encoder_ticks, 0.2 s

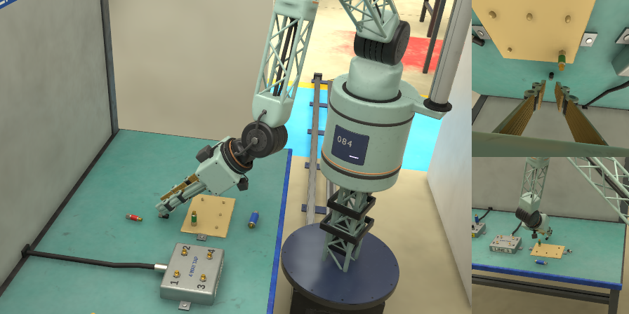R joints -2 50 114 -94 41 -24, 826 -191 935, 28 -65 -71, 92 40 0, 28. Torso joints 197. Base. Camera 1625 582 1771, -69 -49 -53, -60 80 5
2021,2612,3344,980,2519,1780,28,197,0,0,2048

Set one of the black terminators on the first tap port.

2022,2617,3343,976,2519,1785,28,197,0,0,2048
